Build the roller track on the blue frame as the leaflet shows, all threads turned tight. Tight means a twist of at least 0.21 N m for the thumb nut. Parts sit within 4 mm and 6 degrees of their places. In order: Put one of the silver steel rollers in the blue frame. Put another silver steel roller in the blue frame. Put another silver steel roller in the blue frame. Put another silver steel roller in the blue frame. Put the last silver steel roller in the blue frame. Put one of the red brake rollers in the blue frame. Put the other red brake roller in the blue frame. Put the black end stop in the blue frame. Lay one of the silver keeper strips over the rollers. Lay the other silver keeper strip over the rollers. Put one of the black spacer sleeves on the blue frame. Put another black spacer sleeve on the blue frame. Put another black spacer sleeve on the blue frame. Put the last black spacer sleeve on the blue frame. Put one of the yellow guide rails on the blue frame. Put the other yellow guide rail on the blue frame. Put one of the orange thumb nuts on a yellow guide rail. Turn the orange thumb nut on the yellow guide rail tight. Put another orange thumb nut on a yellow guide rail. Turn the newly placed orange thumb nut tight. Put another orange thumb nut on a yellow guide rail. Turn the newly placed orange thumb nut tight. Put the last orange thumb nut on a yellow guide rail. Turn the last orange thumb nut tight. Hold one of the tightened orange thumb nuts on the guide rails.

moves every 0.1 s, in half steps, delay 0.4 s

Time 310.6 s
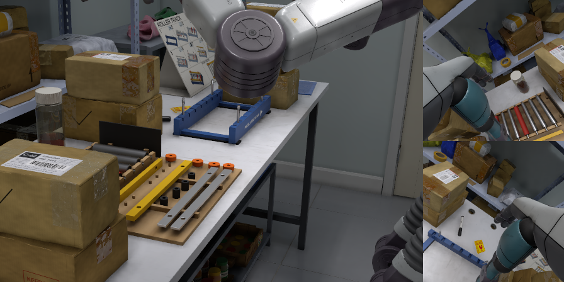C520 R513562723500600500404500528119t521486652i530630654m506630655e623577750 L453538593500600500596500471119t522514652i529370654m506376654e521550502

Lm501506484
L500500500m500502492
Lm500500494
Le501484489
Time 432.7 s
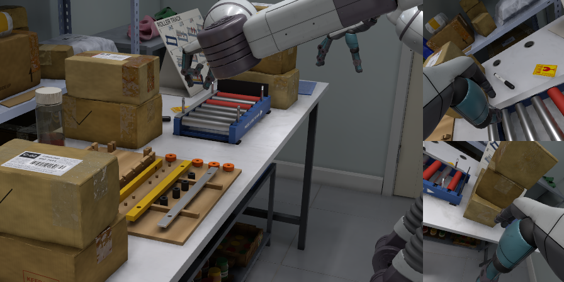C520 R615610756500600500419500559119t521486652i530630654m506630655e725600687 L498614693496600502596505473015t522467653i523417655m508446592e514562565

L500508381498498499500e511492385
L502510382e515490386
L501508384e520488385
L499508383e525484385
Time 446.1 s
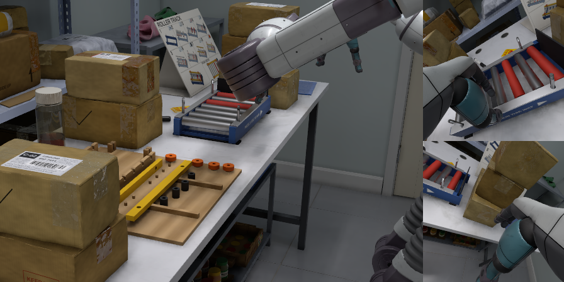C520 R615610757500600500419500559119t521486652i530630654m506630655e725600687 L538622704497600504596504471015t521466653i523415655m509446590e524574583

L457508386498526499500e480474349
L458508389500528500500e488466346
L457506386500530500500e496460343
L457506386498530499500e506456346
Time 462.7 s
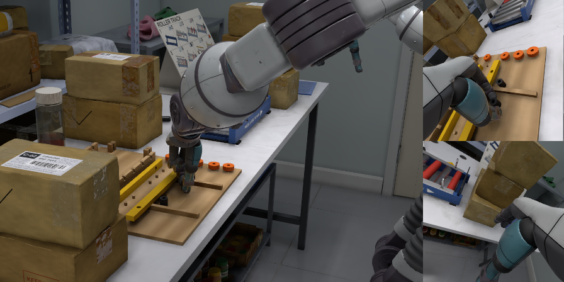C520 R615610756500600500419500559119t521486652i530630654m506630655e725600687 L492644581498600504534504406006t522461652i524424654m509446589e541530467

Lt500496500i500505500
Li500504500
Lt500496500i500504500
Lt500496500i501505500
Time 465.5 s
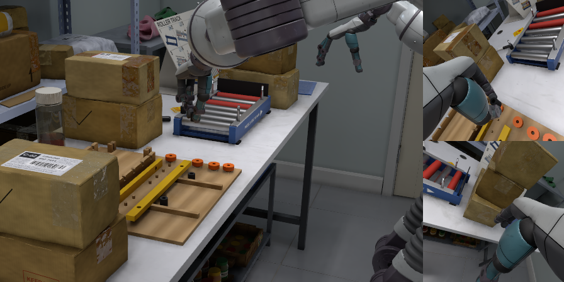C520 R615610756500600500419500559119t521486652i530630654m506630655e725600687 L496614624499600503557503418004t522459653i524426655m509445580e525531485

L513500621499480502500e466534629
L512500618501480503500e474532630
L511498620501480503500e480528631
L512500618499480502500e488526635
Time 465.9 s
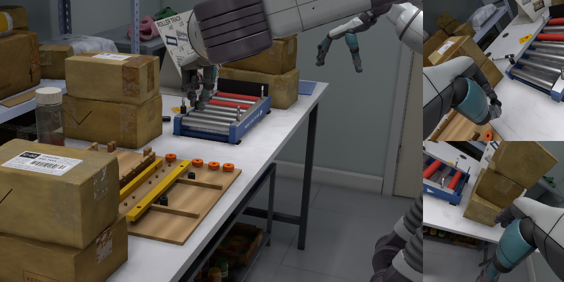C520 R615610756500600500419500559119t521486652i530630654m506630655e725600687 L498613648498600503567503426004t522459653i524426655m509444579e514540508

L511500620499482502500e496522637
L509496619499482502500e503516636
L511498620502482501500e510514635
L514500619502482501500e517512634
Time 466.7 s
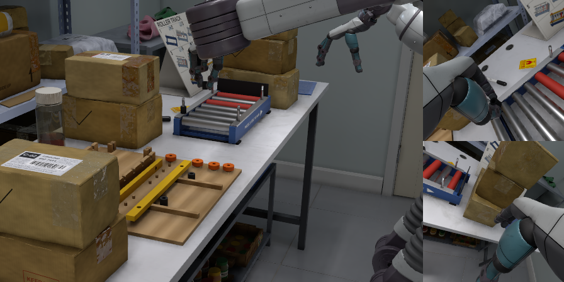C520 R615610756500600500419500559119t521486652i530630654m506630655e725600687 L503612697497600502585504448004t522459653i524426655m509444579e509549562

L512500618501486503500e553496626
L509502615501488503500e561494623
L510510608500490500500e565494616
L507522584502494501500e556500589
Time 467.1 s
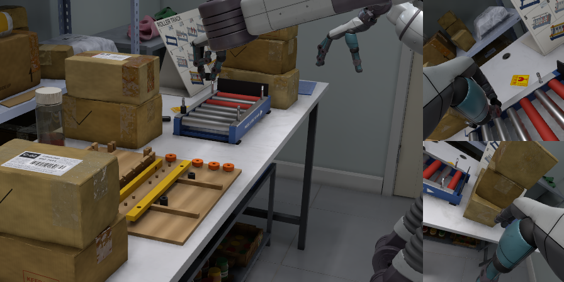C520 R615610756500600500419500559119t521486652i530630654m506630655e725600687 L505612721497600502591503458004t522459653i524426655m509444579e515550590

L503528555
L499522524501500503500
L496510504
Lt501493498i501506498
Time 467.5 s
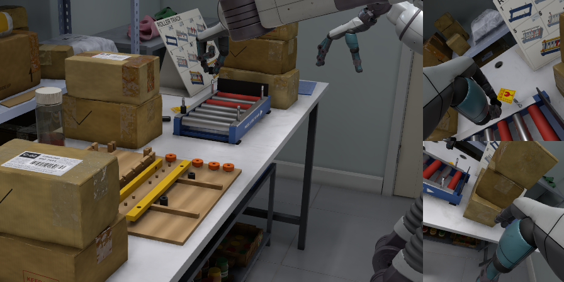C520 R615610756500600500419500559119t521486652i530630654m506630655e725600687 L508613744497600501594503466004t522459653i524426655m509444579e527549615

L499502497t501496499i501504499m500500501
Lt500497499i500503499m500500503
Lm500501504
Lm500501504
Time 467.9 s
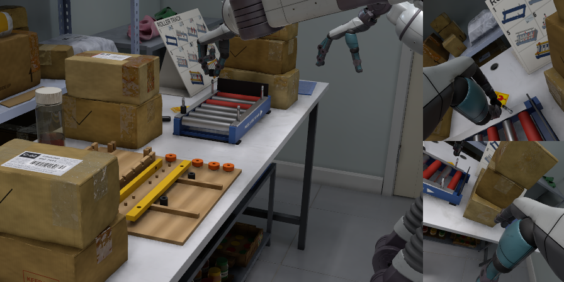C520 R615610756500600500419500559119t521486652i530630654m506630655e725600687 L508616749496600501594504467004t522459653i524426655m509444579e533550623

L500502500
hold
hold
hold
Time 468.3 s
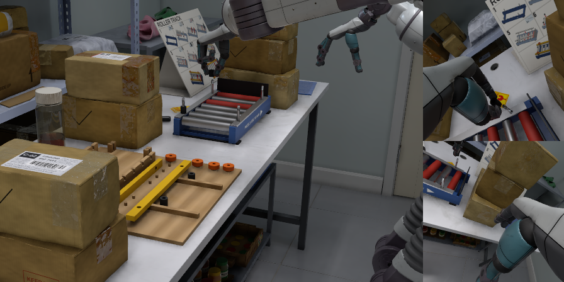C520 R615610756500600500419500559119t521486652i530630654m506630655e725600687 L508616749496600501594504466004t522460653i524426655m509445582e533550622

L504504506
L504508509
L506512510
L504512506
L503512504
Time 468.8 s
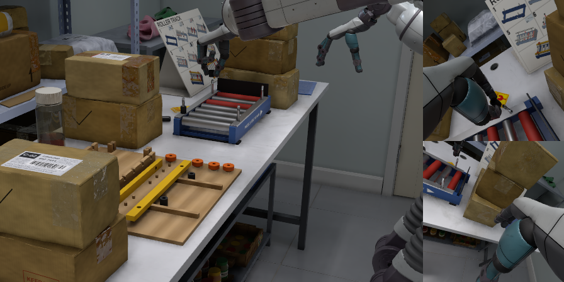C520 R615610756500600500419500559119t521486652i530630654m506630655e725600687 L508616749496600501594504466004t522460653i524426655m509446583e533550623

L500512500
L499516497
L498522499
L500528500
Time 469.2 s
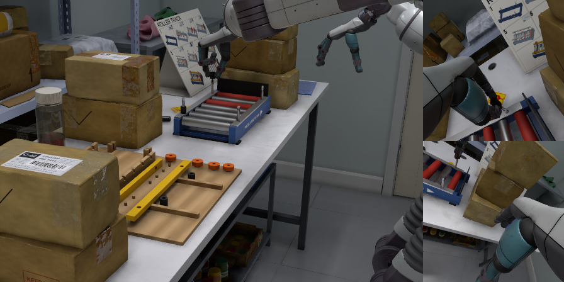C520 R615610756500600500419500559119t521486652i530630654m506630655e725600687 L509619751496600501594504466004t522460653i524426655m509446583e535551625

L500530500
L502532501
L500532500e507510504
L500528500e505506503
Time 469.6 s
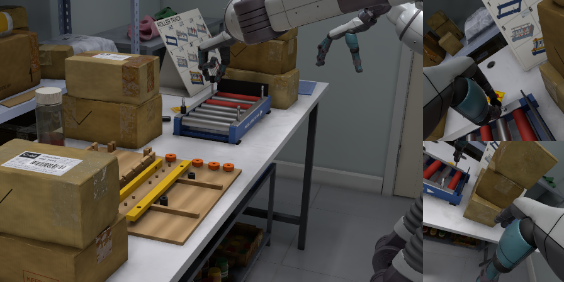C520 R615610756500600500419500559119t521486652i530630654m506630655e725600687 L509622750496600501594504466004t522460653i524426655m509446583e536553625

L500520500
L502510501
hold
hold
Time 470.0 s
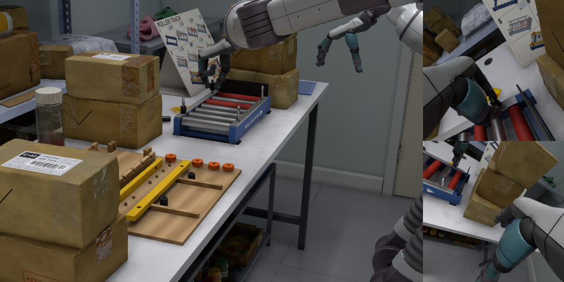C520 R615610756500600500419500559119t521486652i530630654m506630655e725600687 L509629750496600501594504466004t521460653i524425655m509446583e538556625

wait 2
Lt501498500i500502500m500500501
Lt500499500i500500501m500500501
Lt500501500i500499500m500500499
Lm500500499
Lt500502500i500499499
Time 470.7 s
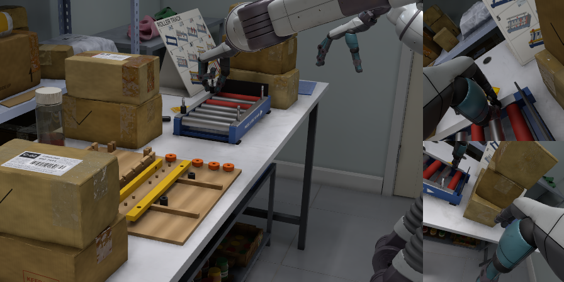C520 R615610756500600500419500559119t521486652i530630654m506630655e725600687 L509631751496600501594504466004t521460653i524425655m509446583e538557626

Li500498500
Lt500505500i499495500m500500501
Li499494500m500500503
hold
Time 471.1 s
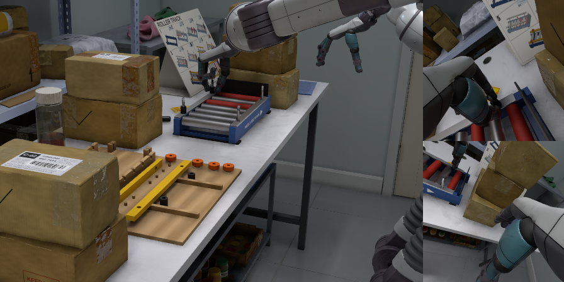C520 R615610756500600500419500559119t521486652i530630654m506630655e725600687 L509631751496600501594504466006t521461653i524424655m509446583e538557626

Lm500500503
Lm500500503
hold
L500490500m500500503
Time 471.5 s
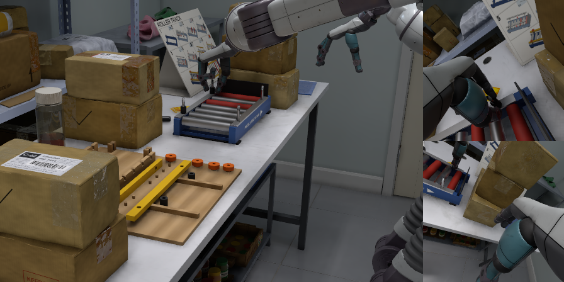C520 R615610756500600500419500559119t521486652i530630654m506630655e725600687 L509631751496600501594504466013t521465653i523419655m509446585e538557626

L500470500m500500503
L498444490500502500500
L497424474500506500500m500500503e453468460
L494428445500512500500e434472431
L490448414500518500500e424482398
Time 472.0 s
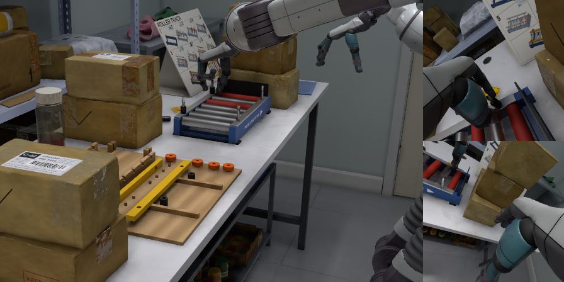C520 R615610756500600500419500559119t521486652i530630654m506630655e725600687 L509630751496600501594504466014t521466653i523417655m509446589e538556625

L489476389499520497500e427496375
L488494382499522497500e434502365
L489506380499526497500e444502364
L489510380499528497500e452500361
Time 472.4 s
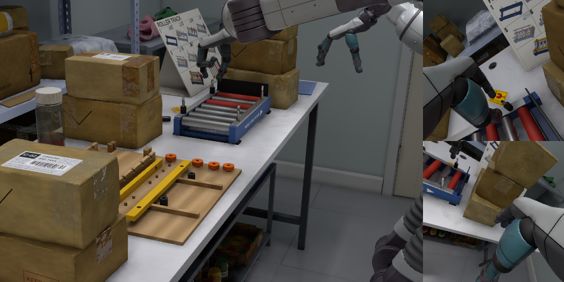C520 R615611757500600500419500559119t521486652i530630654m506630655e725601687 L508616743495600502592505461014t521466653i523417655m509446592e526551612

L489506380499528497500e459494360
L490508378499528497500e468492360
L488510377499530497500e477488360
L487508379498530499500e483482361
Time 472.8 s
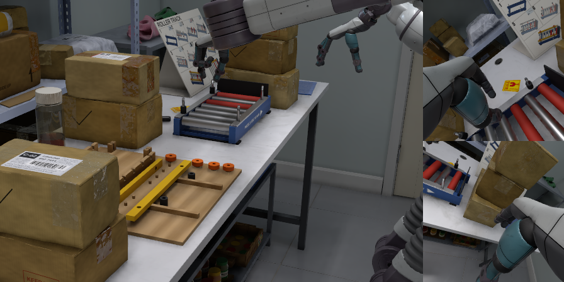C520 R615610756500600500419500559119t521486652i530630654m506630655e725600687 L506615720496600503584505446014t521466653i523417655m509446593e514551585

L489508380498530499500e491478363
L490510378499532497500e497474364
L487506379499532497500e504466365
L487508379499532497500e510464370
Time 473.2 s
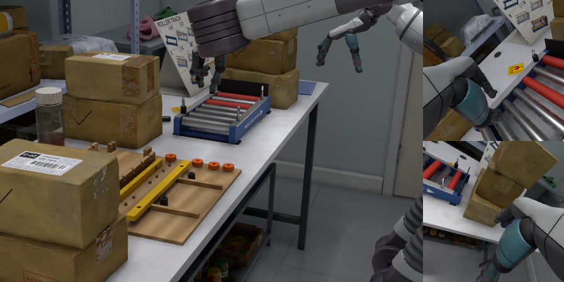C520 R615610756500600500419500559119t521486652i530630654m506630655e725601687 L504615699496600504574505433014t521466653i523417655m509446593e509549564

L489508380499532497500e516460376
L489508380499532497500e520454380
L489508380499532497500e526448387
L487508379499530497500e529444394
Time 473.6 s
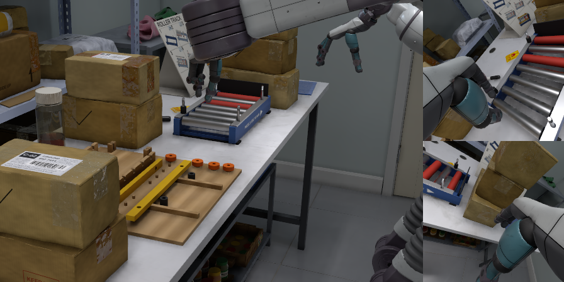C520 R615610756500600500419500559119t521486652i530630654m506630655e725601687 L501617675496600504557505418014t521466653i523417655m509446593e508544536

L487506379499530497500e532442402
L490508378499528497500e533444409
L487508379499528497500e536448415
L487508379499526497500e543458421
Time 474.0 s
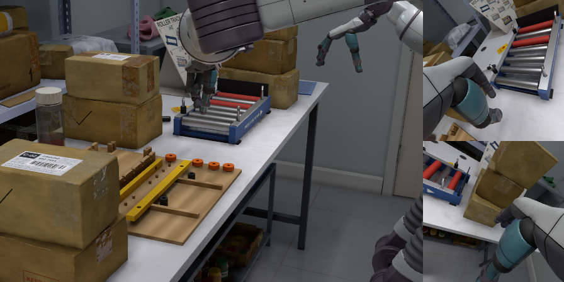C520 R615610756500600500419500559119t521486652i530630654m506630655e725600687 L499618648498600504535505407014t521466653i523417655m509446593e514533507

L486508381501526498500e549472422
L487512379501524498500e552488423
L489532389498522499500
L490552405498520499500
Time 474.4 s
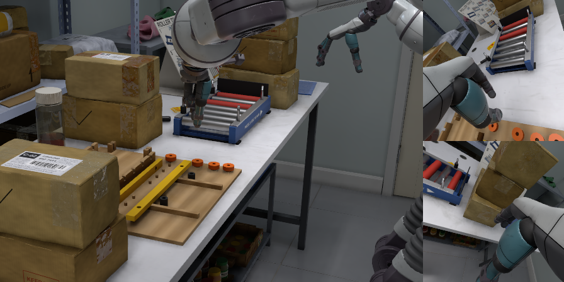C520 R615611756500600500419500559119t521486652i530630654m506630655e725601687 L497620627499600504518504402014t521466653i523417655m509446593e519525493

L492568431498514499500
L495568462
L498548486498502499500
L499524497
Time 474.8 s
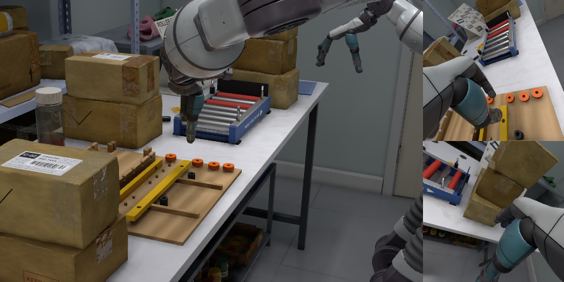C520 R615610756500600500419500559119t521486652i530630654m506630655e725601687 L495622603499600505502505400014t521466653i523417655m509446593e529522478

hold
hold
hold
hold
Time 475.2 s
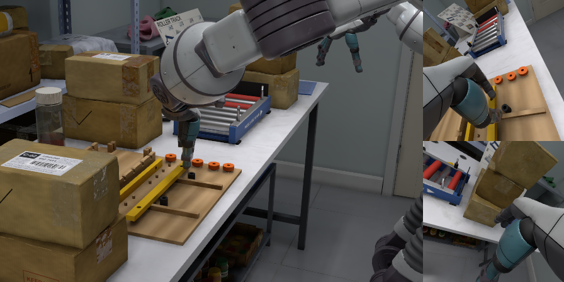C520 R615610756500600500419500559119t521486652i530630654m506630655e725601687 L494635594501600504495504400014t521466653i523417655m509446593e533529475

hold
hold
L498500499
hold
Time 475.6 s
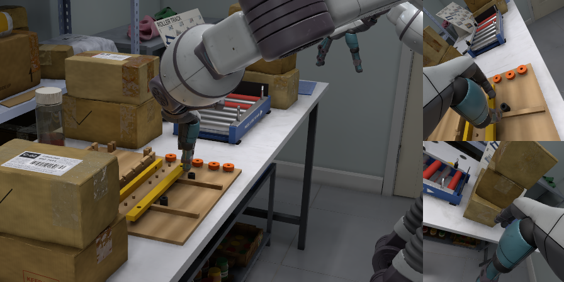C520 R615610756500600500419500559119t521486652i530630654m506630655e725601687 L494635594500600504495504400014t521466653i523417655m509446593e532529475

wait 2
L507512499i500501500
L512522499t501497499i501505499m500500499e498504504
L512526499t500499500i500502500m499500500e498506504
L506520501i500502500e498506504
L504520500t500497500i500503499m500500499e498506504
L500518500t500501500i500501500m500500501
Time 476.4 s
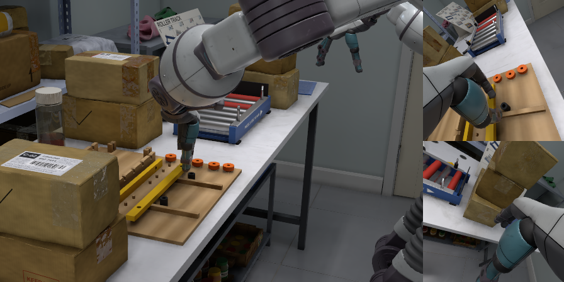C520 R615610756500600500419500559119t521486652i530630654m506630655e725601687 L494637593500600504495504400014t521466653i523418655m509446593e532530475

Lt500499500i500501500
Lt500497499i500503499m500500499
Lt500501500i500499500m500499500
Lt500500501
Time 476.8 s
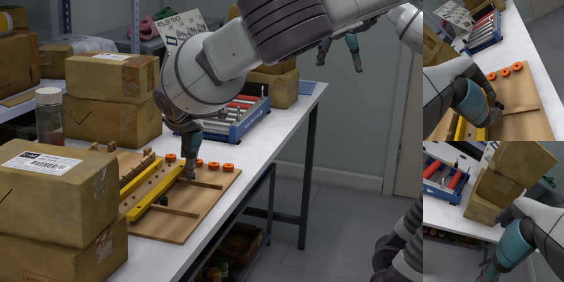C520 R615610756500600500419500559119t521486652i530630654m506630655e725601687 L496641593500600504495504400010t522464653i523422654m508446592e532531476

Li500498501m500500501
Lt500497501i500503501
Lt500495500
Lt500494500i500505500
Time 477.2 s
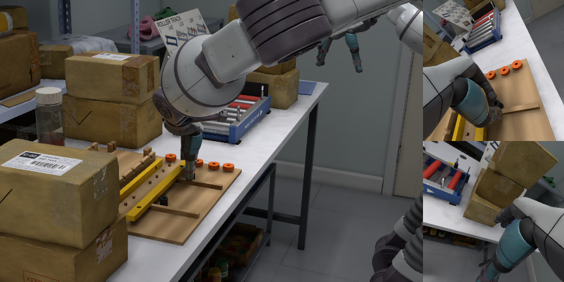C520 R615610756500600500419500559119t521486652i530630654m506630655e725601687 L495642593500600504495504400010t521464653i523421654m508445592e532531477

Lt500494500i501507500
Lt500499500i501507500
Lt500496499i500503499
Lt501492497i501506497m500500497
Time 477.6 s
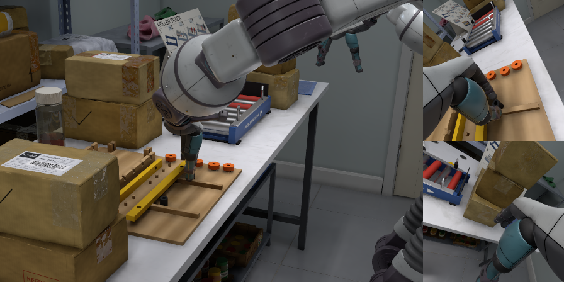C520 R615610756500600500419500559119t521486652i530630654m506630655e725601687 L496642593500600504495504400006t521461654i524424655m508446593e532531477

L500500500t501489497i501507497m500501496
L500490500t501489497
L502476501t501490497m500500496
L501464503m500500496
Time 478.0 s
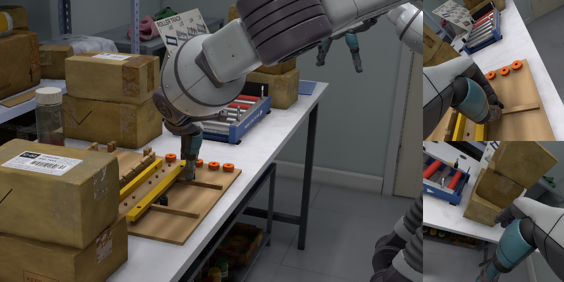C520 R615610756500600500419500559119t521486652i530630654m506630655e725601687 L496642593500600504495504400004t521461654i524427656m508446593e532531477

L500458500m500500496
L500442500500494500500m500500496
L501424503501486498500e514460478
L507412522501476498500m500500496e506446483
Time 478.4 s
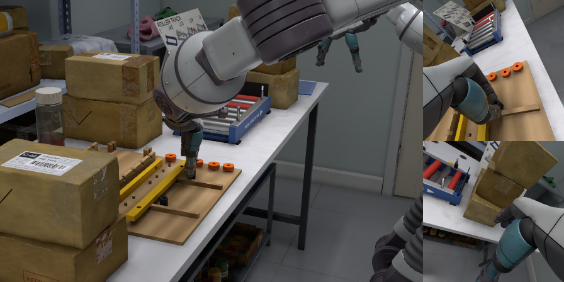C520 R615610756500600500419500559119t521486652i530630654m506630655e725601687 L496638593500600504495504400002t521459653i524426655m509446587e532530475

L515416537500468500500e501454494
L523440556500466500500i501508497m500500497e493482505
L526462567500464500500
L530486574499464497500t501492498m500499498
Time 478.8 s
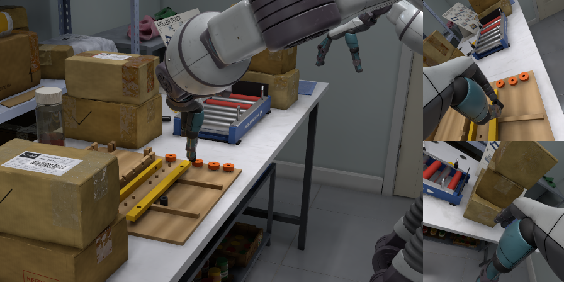C520 R615610756500600500419500559119t521486652i530630654m506630655e725600687 L496623595500600504504504400002t521459653i524426655m509446583e534522472

L527492574500462500500
L527498574500462500500
L528498573501462503500
L528496573501462503500
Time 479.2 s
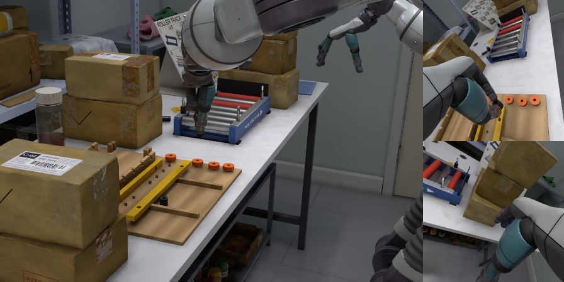C520 R615611756500600500419500559119t521486652i530630654m506630655e725600687 L501615605499600504526504403002t521459653i524426655m509446580e533520473

L529498571502462501500e466552568
L526498572500462500500
L526498572499462502500
L528496573499462502500
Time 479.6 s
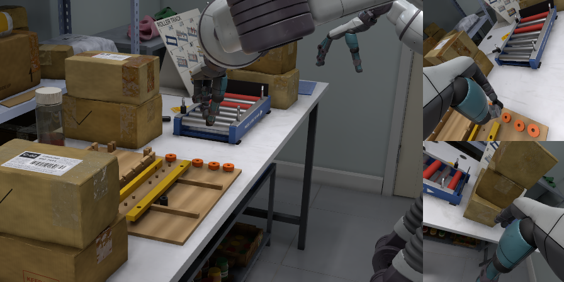C520 R615610756500600500419500559119t521486652i530630654m506630655e725600687 L507613622498600503553504415003t521459653i524426655m509445579e525532485

L530498574499462502500e466550606
L532500574499462502500e467546618
L532500579499462502500e471544627
L533502584498462499500e478548637
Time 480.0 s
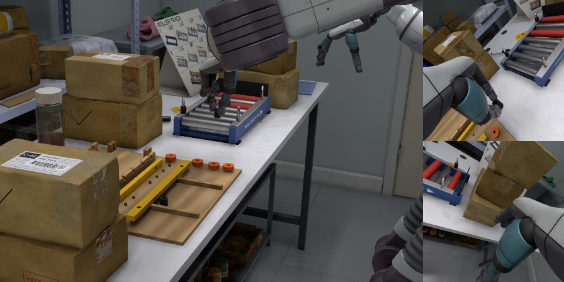C520 R615610756500600500419500559119t521486652i530630654m506630655e725601687 L512613635498600503571504430003t521459653i524426655m509445579e520539497

L533498589498462499500e485546645
L536500592497464501500e493544651
L538502593497468501500e503542649
L533508580497478501500e508532621
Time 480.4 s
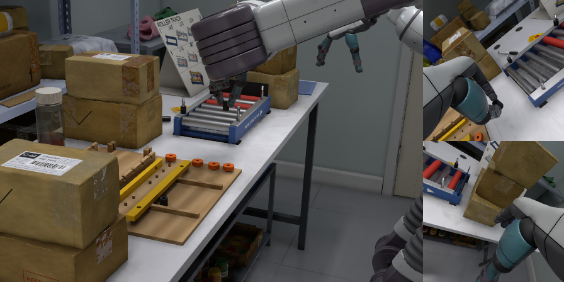C520 R615610756500600500419500559119t521486652i530630654m506630655e725600687 L518612650497600503587505451003t521459653i524426655m509445579e513549519

L525516557e510522581
L513512531
L506506510500500500500
L500502500
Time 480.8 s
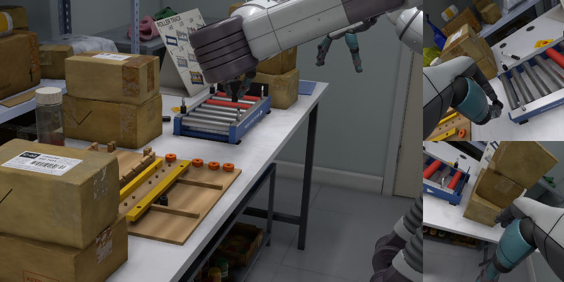C520 R615610756500600500419500559119t521486652i530630654m506630655e725600687 L525611669496600502596504474003t521459653i524426655m509445579e512558548

hold
hold
L502506505
L503510508
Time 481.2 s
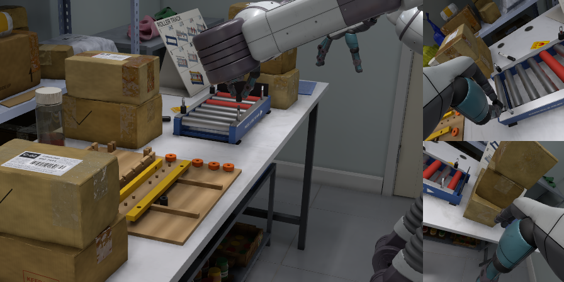C520 R615610756500600500419500559119t521486652i530630654m506630655e725600687 L527613674496600501597504476003t521459653i524426655m509445579e513561559

L503514508
L499512506
L500512504
L499512502
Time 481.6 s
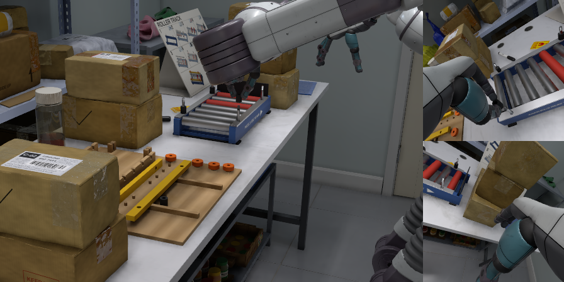C520 R615610756500600500419500559119t521486652i530630654m506630655e725600687 L528614675496600501597504476003t521459653i524426655m509445579e514562560

L500516500
L501520498
L501526498e503506499
L500532500
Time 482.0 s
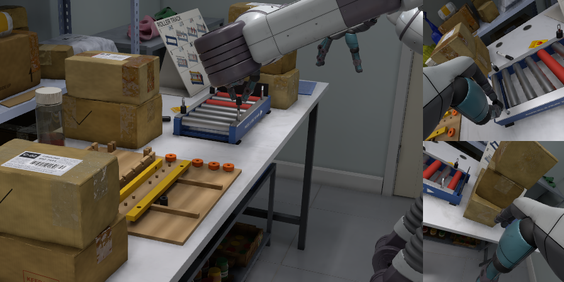C520 R615610756500600500419500559119t521486652i530630654m506630655e725600687 L528617676496600501597504476003t521459653i524426655m509445579e514563560

L500534500
L500534500
L500528500
L500522500
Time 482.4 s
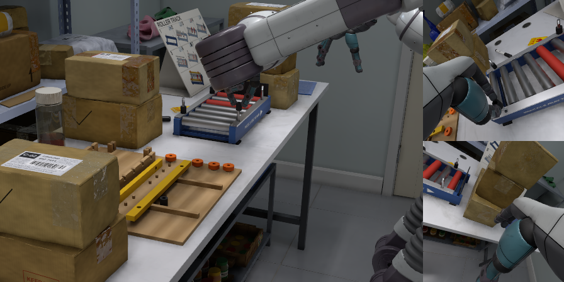C520 R615610756500600500419500559119t521486652i530630654m506630655e725601687 L528622676496600501597504476003t521459653i524426655m509445579e515565560

L500514500
hold
hold
hold
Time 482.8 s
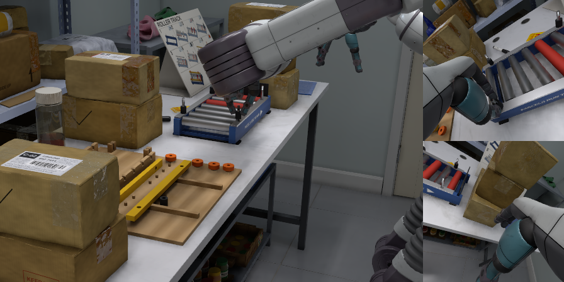C520 R615610756500600500419500559119t521486652i530630654m506630655e725601687 L528628676496600501597504476003t521459653i524426655m509445579e517568559

Lt501495499i501505499
Lt500499500i500501500
Lt500501500i500499500
hold
Lt500501500i500499500
Lt500501500i500499500
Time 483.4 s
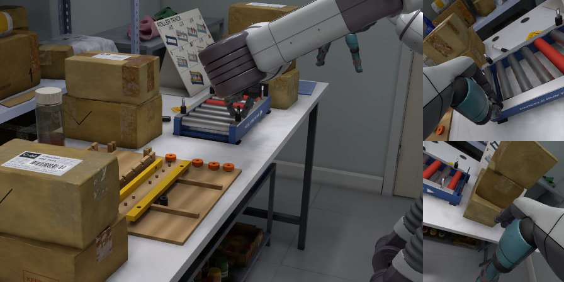C520 R615610756500600500419500559119t521486652i530630654m506630655e725601687 L528629676496600501597504476003t522459653i524426655m509445579e517568559

Lt500504500i499496500
Lt500506500i499493500m500502504
Lt500505500i499494500m500501509
Lm500501509
